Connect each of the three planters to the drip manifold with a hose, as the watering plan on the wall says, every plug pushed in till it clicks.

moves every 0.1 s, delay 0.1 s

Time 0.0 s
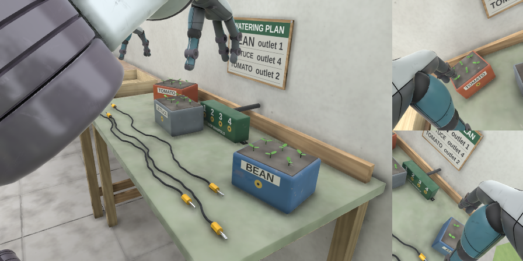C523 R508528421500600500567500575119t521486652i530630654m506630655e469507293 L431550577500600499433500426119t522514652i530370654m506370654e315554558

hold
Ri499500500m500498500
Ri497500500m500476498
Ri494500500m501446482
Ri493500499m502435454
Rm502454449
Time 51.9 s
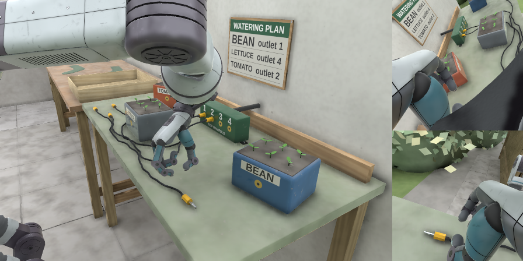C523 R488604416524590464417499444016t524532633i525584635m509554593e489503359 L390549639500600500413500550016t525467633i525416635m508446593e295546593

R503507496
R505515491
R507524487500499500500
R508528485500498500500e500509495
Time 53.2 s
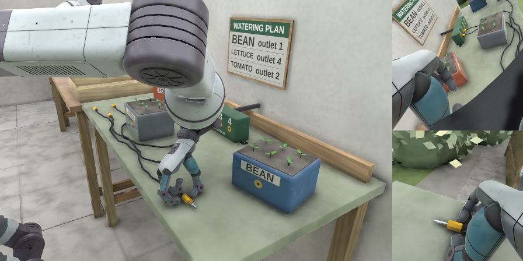C523 R492621409525590465419500442016t525533633i526583635m509554593e489511357 L390549639500600500413500550016t525467633i525416635m508446593e295546593

Rt499504501i500496501
Ri500496501
Rt499504500i500495500
Ri501495500
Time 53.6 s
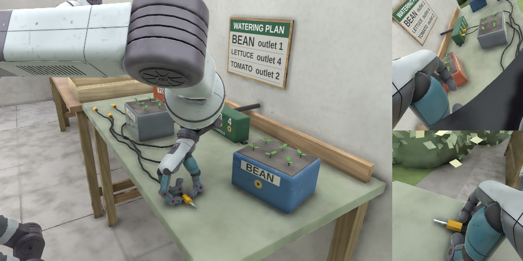C523 R492621409525590465419500442011t525535633i526579635m509554593e489511357 L390549639500600500413500550016t525467633i525416635m508446593e295546593

Rt499503500i501495500
Rt499503501i501496501
Rt499503501i500496501
Rt499503501i500496501
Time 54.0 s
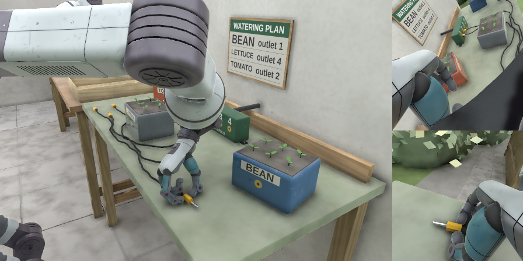C523 R492621409525590465419500442006t525537633i527574635m509554593e489512357 L390549639500600500413500550016t525467633i525416635m508446593e295546593

Rt499501500i500498499
Rt500506497i501494496m500500497
Rt500511495i502490494m500499496
Rt500512495i502489494m500500496
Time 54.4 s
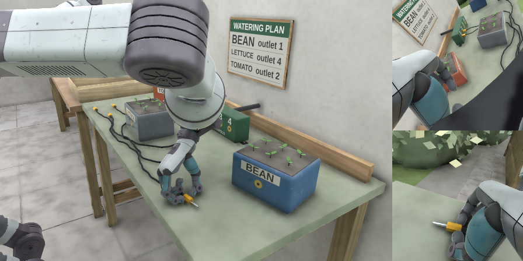C523 R492621409525590465419500442004t526539632i527572634m509554591e489512357 L390549639500600500413500550016t525467633i525416635m508446593e295546593

Rt500513496i502488495m500500496
Rm500500496
Rm500500496
R500500499m500500496
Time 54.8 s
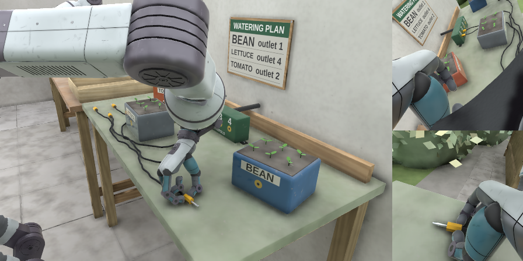C523 R492621409525590465419500442003t525539632i527571634m509554586e490512357 L390549639500600500413500550016t525467633i525416635m508446593e295546593

R500494499
R500487500m500500496
R500479500t501509497i501492496
R500478500t501505499i501495498m500501497
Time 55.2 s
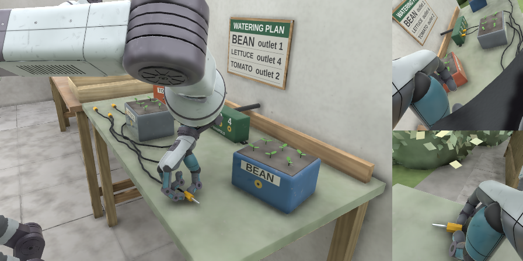C523 R492617409525590465419500442003t524540632i527571635m509554581e489510356 L390549639500600500413500550016t525467633i525416635m508446593e295546593

R500482500e498488497
R500490500m500502499e499492499
R501496500
hold
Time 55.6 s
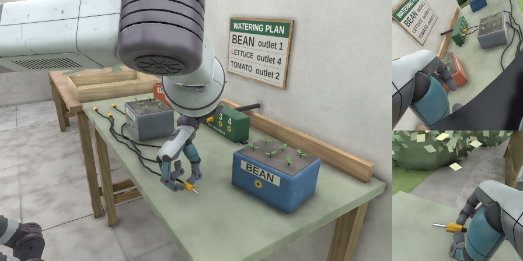C523 R492611408525590465419500442004t524539633i527571635m509556579e488506354 L390549639500600500413500550016t525467633i525416635m508446593e295546593

hold
R499500500
hold
hold
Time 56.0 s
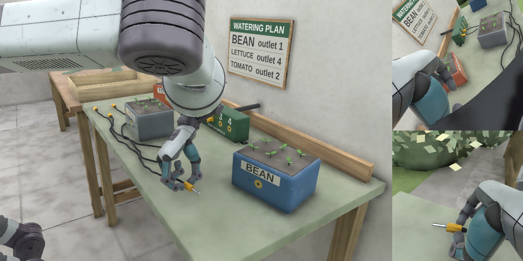C523 R492611408525590465419500442005t524539633i527571635m509556579e488506354 L390549639500600500413500550016t525467633i525416635m508446593e295546593

hold
hold
R503494505501496500500
R507487511502492500500
R512479518502487499500t502506497
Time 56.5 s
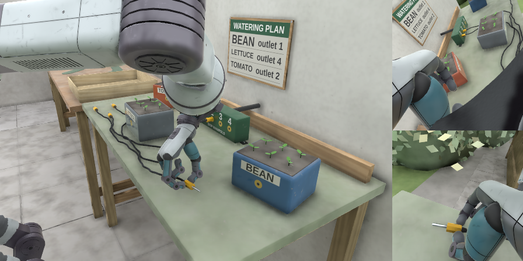C523 R493609410526591467421500438005t524539633i527571635m509556579e488506354 L390549639500600500413500550016t525467633i525416635m508446593e295546593

R515474522503484498500
R517471525503482497500
R517471524503481498500e499479511
R517472526503481498500t501507497
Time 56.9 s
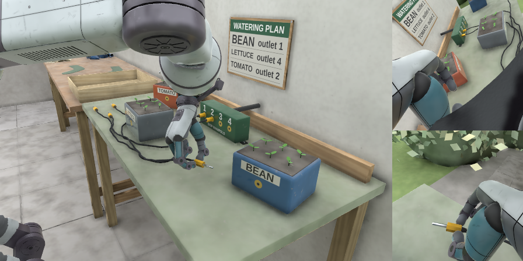C523 R500598420535591478439505421005t525539633i527571635m509556579e488500358 L390549639500600500413500550016t525467633i525416635m508446593e295546593

R516475528504481497500t501506498i501495498
R514480531504480498500t501507497
R512485533504480498500
R510491536504481499500t501508497i501493497
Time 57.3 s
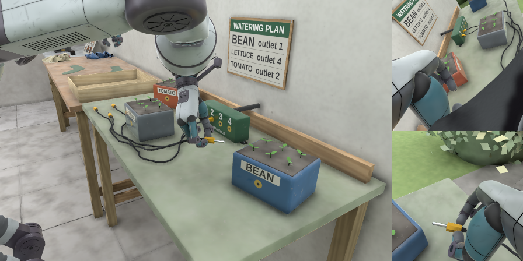C523 R507588433541591495464511407005t525539633i527571635m509556579e488492363 L390549639500600500413500550016t525467633i525416635m508446593e295546593

R508495539504481499500t501509496i501492496e502493519
R505500543504481499500t502511495i502491495e502493525
R502505546504481499500t502512495i502490495
R500510548504481500500t502513494i502488494
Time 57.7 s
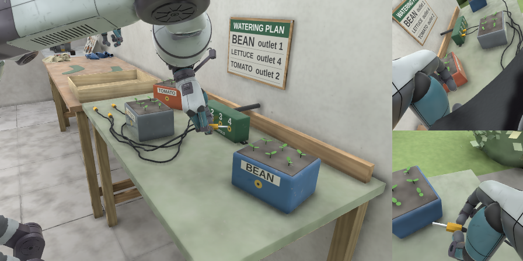C523 R510587452541590511492516402004t525539633i528571635m509556579e489489372 L390549639500600500413500550016t525467633i525416635m508446593e295546593

R501511550505480500500
R501513550505480500500t502514494i502487494e503505527
R500514549505481500500e503507525
R501519547505483501500e503511523
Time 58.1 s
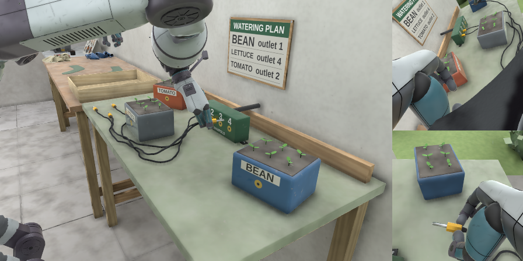C523 R510591474535590527520522404003t525540632i527571635m509556579e490491384 L390549639500600500413500550016t525467633i525416635m508446593e295546593

R503525542504485501500e503515522
R507531532503489500500e503518520
R509532523503493500500e502518516 Le500500500
R507531512502496500500
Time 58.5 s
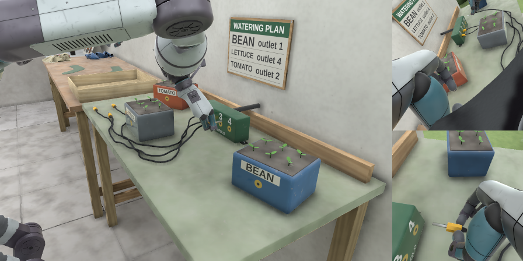C523 R512602491527589537538526411003t525540633i527571635m509556579e491497395 L390549639500600500413500550016t525467633i525416635m508446593e295546593

R506524505
R504513501
R501505500
Rt502513495i502489494
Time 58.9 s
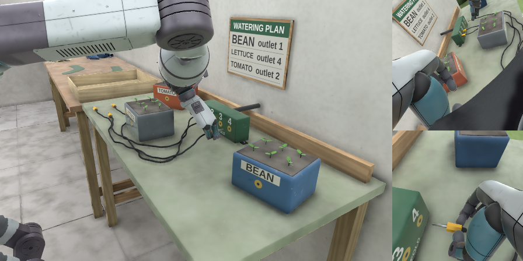C523 R514611494526588539540527412003t525540633i527571635m509556579e492503399 L390549639500600500413500550016t525467633i525416635m508446593e295546593

Rt502509497i501493497
Rt502507498i501494498
hold
Ri501494497
